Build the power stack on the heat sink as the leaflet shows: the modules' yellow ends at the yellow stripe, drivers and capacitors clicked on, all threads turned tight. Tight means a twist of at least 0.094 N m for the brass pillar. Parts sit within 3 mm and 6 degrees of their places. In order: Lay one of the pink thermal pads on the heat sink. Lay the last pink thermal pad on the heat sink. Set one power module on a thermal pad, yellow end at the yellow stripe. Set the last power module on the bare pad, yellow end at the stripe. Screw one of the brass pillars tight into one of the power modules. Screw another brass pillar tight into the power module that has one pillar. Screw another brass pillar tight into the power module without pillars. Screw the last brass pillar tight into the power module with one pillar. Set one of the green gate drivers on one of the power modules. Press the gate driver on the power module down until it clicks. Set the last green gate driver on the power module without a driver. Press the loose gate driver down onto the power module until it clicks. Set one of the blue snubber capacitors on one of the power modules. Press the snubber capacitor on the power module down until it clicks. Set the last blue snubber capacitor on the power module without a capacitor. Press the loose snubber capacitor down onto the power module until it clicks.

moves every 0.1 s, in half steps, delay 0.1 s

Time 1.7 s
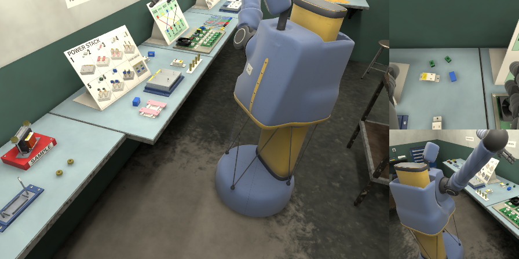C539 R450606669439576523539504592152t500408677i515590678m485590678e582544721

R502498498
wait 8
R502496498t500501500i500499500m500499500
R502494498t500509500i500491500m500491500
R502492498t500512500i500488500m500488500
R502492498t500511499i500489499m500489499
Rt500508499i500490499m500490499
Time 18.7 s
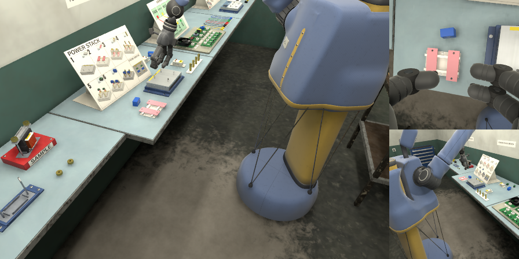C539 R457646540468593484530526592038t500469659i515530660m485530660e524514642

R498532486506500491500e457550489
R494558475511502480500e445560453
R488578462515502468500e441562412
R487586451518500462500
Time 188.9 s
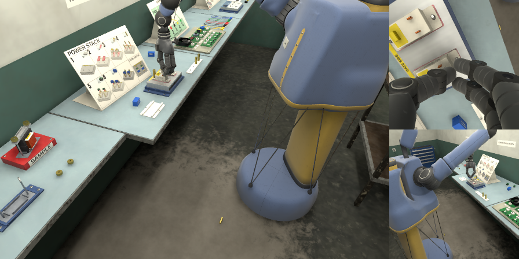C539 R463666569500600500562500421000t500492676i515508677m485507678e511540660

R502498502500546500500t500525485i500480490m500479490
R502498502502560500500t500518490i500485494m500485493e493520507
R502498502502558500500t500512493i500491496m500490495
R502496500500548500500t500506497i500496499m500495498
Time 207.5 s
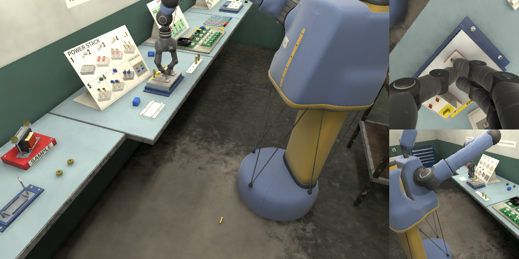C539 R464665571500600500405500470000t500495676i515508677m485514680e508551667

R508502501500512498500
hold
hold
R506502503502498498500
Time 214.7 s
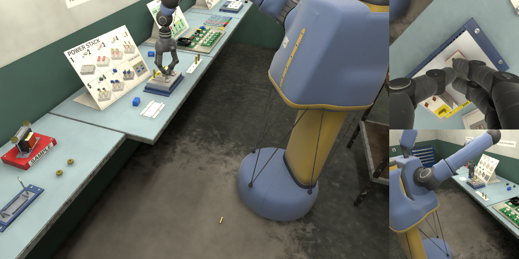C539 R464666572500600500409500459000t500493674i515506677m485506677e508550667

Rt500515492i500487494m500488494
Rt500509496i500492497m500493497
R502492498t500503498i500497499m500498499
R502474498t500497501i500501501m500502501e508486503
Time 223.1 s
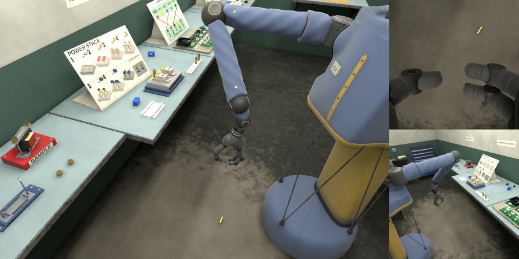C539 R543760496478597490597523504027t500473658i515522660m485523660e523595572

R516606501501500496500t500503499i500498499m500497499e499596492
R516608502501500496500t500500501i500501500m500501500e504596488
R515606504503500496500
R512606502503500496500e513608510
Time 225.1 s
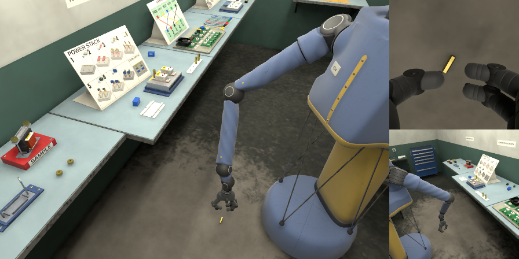C539 R551872503500600500600500505024t500476659i515522660m485523660e557699573

R500554500
R500532500
hold
hold
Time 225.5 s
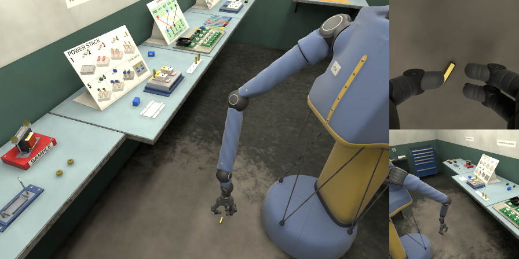C539 R551883503500600500600500505024t500476659i515522660m485523660e563707565

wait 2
R500498500
hold
R500498502
R498498502
hold
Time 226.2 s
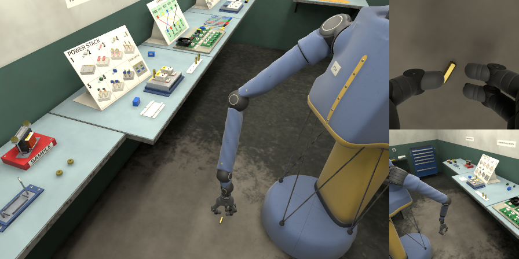C539 R551883503500600500600500505024t500476659i515522660m485523660e563707566

hold
hold
R500512500
R498526500
R500534498
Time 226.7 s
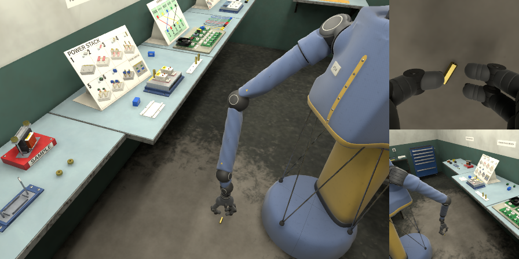C539 R551884503500600500600500505024t500476659i515522660m485523660e564707565

R498536500
R500532500
R498524500
R502512500
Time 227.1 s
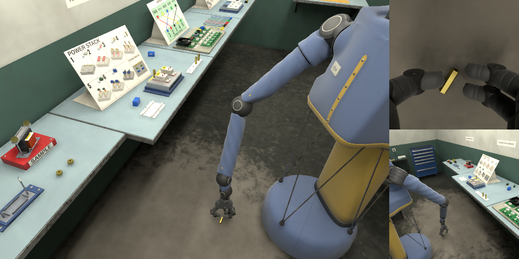C539 R550891503500600500600500505024t500476659i515522660m485523660e569712559

hold
hold
hold
R500500500
R498506500
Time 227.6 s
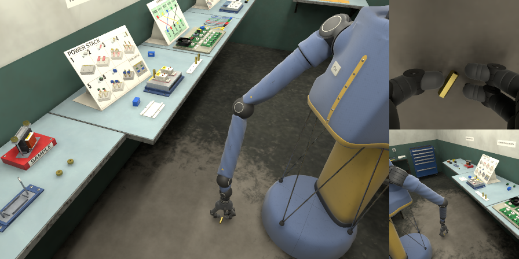C539 R550893503500600500600500505024t500476659i515522660m485523660e570713557

R498510500
R498508500
R502508500
R502508500
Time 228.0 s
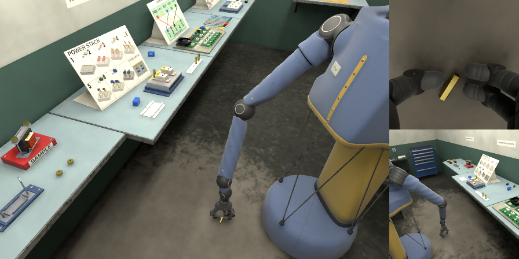C539 R550895503500600500600500505024t500476659i515522660m485523660e572715555

R502508500
R500508500
R500508500
hold
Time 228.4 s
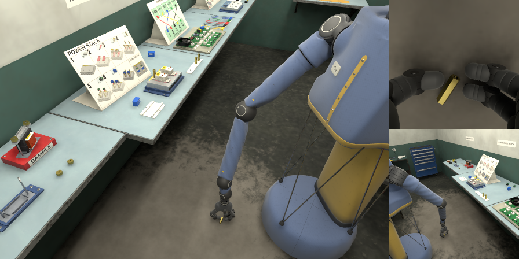C539 R550897503500600500600500505024t500476659i515522660m485523660e573716554

R500496500
hold
hold
R500498498
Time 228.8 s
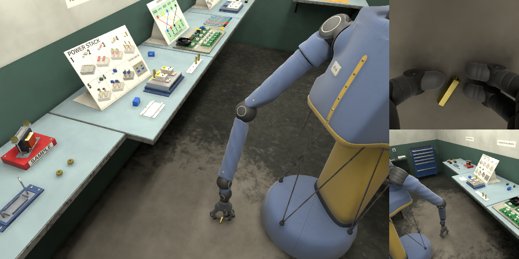C539 R550897503500600500600500505024t500476659i515522660m485523660e574716554

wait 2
Rt500505500i500496500m500495500
hold
Rt500505500i500495500
Rt500503500i500495500m500495500
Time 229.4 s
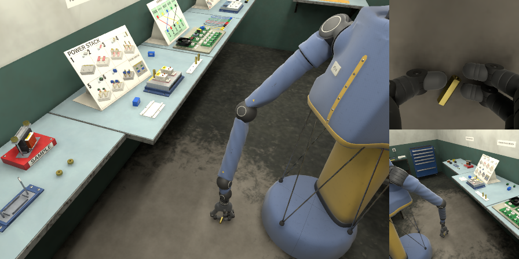C539 R550897503500600500600500505018t500479659i515520660m485520660e574717553

Rt500503500i500496500
Rt500503500i500495500m500495500
Rt500504500i500495500m500495500
Rt500504500i500495500m500495500
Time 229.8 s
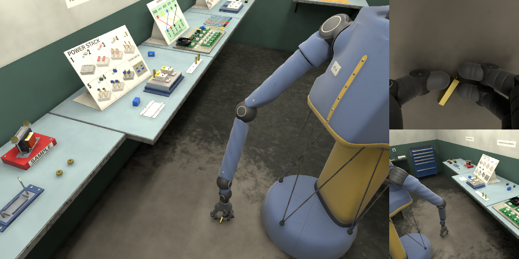C539 R550897503500600500600500505009t500483659i515514660m485514660e574716553

Rt500499500i500495500m500501500
Ri500495500
Rt500502499i500501500m500498499
R500500500t500504498i500500499m500496499
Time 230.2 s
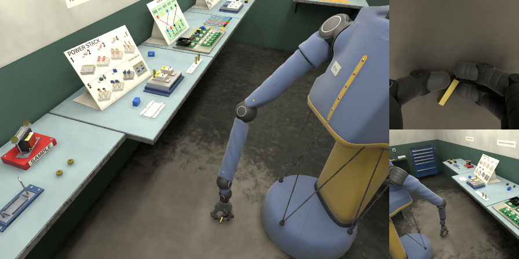C539 R550897503500600500600500505005t500483659i515508660m485514660e574716553

hold
hold
hold
R502500500
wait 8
R500492500
R500484500
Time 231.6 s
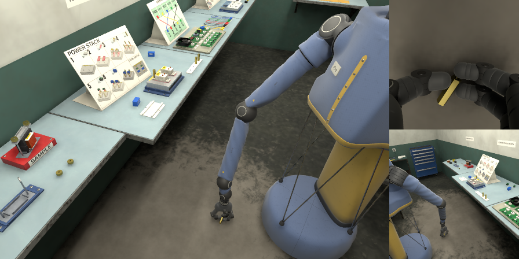C539 R550898503500600500600500505004t500485658i515509659m485513660e574717553

R500480500m500496498
R500480500t500503499i500499500
R500480500
R500478500m500496498
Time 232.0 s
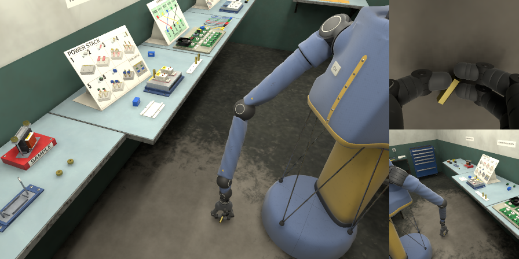C539 R550895503500600500600500505003t500485658i515509659m485512660e571715556

R500478500t500503499m500495498
R500480500
hold
hold
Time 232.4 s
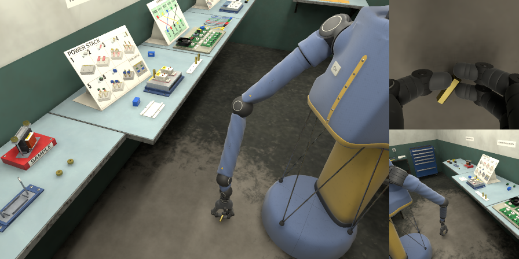C539 R550891503500600500600500505002t500485659i515508659m485512660e569712560

hold
hold
R500474500
R500450500
R498430502
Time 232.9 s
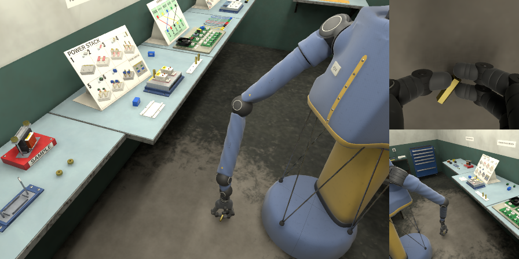C539 R551889503500600500600500505002t500485659i515508659m485512660e568711561

R500420498
R498412498500500502500e458448550
R497404495e458444550
R497394495497500504500e461440555
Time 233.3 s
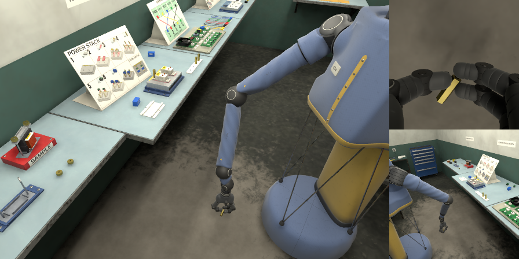C539 R550873503499600500600501505002t500485659i515508659m485512660e559702572

R497390491495500505500e465440555
R497388491497500508500
R498386489497500508500
R497384491497498506500
